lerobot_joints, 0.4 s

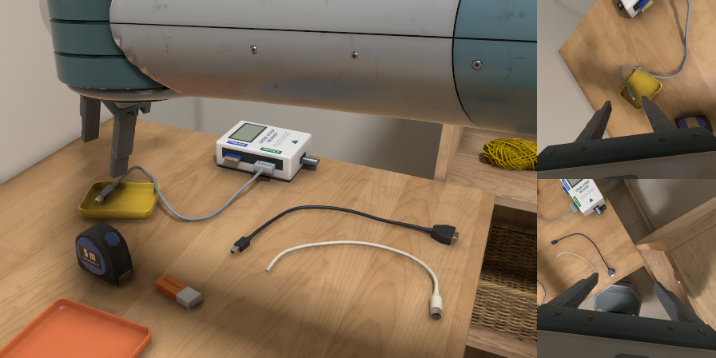R joints 103 17 -98 94 -78 85 -105, 602 -16 246, 0 0 -100, 0 -100 0, 128. L joints 83 40 -94 55 78 -62 -53, 840 460 96, 35 10 -93, -89 -28 -36, 70. Torso joints 665. Camera 48 577 490, 78 -38 -50, -44 -90 1
{"right_j1.pos": 102.7, "right_j2.pos": 17.0, "right_j3.pos": -97.7, "right_j4.pos": 93.5, "right_j5.pos": -78.3, "right_j6.pos": 85.4, "right_j7.pos": -104.7, "right_grip.pos": 100, "left_j1.pos": 83.4, "left_j2.pos": 40.0, "left_j3.pos": -94.0, "left_j4.pos": 55.3, "left_j5.pos": 78.0, "left_j6.pos": -62.4, "left_j7.pos": -53.4, "left_grip.pos": 55, "t1.pos": 664.5}

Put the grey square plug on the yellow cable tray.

{"right_j1.pos": 102.7, "right_j2.pos": 17.0, "right_j3.pos": -97.7, "right_j4.pos": 93.5, "right_j5.pos": -78.3, "right_j6.pos": 85.5, "right_j7.pos": -104.7, "right_grip.pos": 100, "left_j1.pos": 84.2, "left_j2.pos": 40.2, "left_j3.pos": -93.6, "left_j4.pos": 55.6, "left_j5.pos": 78.3, "left_j6.pos": -63.7, "left_j7.pos": -53.6, "left_grip.pos": 55, "t1.pos": 664.5}
